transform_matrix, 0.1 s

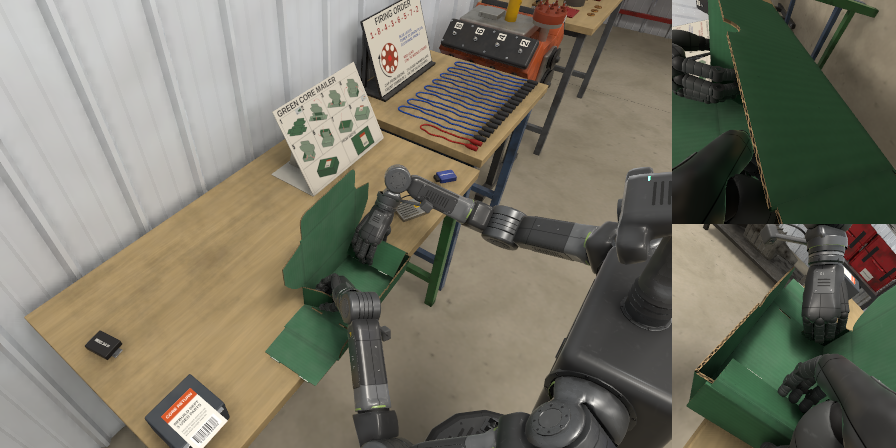R 577 -114 848, 5 -2 -100, -4 100 -3, 50, tips 16 15 124, 21 79 125, 4 81 125, -12 76 122, -28 76 109. L 592 89 823, 62 27 -74, -30 95 10, 0, tips 15 -38 124, 22 -51 126, 4 -49 124, -12 -47 121, -27 -47 109. Base. Camera 152 605 1796, 43 -56 -71, -79 -61 0
right matrix: -0.998 -0.040 0.048 0.577 -0.042 0.999 -0.024 -0.114 -0.047 -0.026 -0.999 0.848; gripper: 0.050; thumb: 0.016 0.015 0.124; index: 0.021 0.079 0.125; middle: 0.004 0.081 0.125; ring: -0.012 0.076 0.122; little: -0.028 0.076 0.109
left matrix: -0.726 -0.302 0.618 0.592 -0.163 0.948 0.272 0.089 -0.668 0.097 -0.738 0.823; gripper: 0.000; thumb: 0.015 -0.038 0.124; index: 0.022 -0.051 0.126; middle: 0.004 -0.049 0.124; ring: -0.012 -0.047 0.121; little: -0.027 -0.047 0.109
base: 0.000 0.000 0.000

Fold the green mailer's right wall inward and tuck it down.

right matrix: -0.999 -0.032 0.042 0.583 -0.035 0.997 -0.075 -0.122 -0.039 -0.076 -0.996 0.826; gripper: 0.036; thumb: 0.015 0.022 0.124; index: 0.021 0.075 0.125; middle: 0.004 0.077 0.125; ring: -0.012 0.074 0.121
left matrix: -0.726 -0.304 0.617 0.593 -0.164 0.948 0.274 0.089 -0.668 0.098 -0.738 0.822; thumb: 0.020 -0.077 0.101; index: 0.018 -0.026 0.112; middle: 0.005 -0.039 0.118; ring: -0.011 -0.042 0.119; little: -0.027 -0.047 0.108
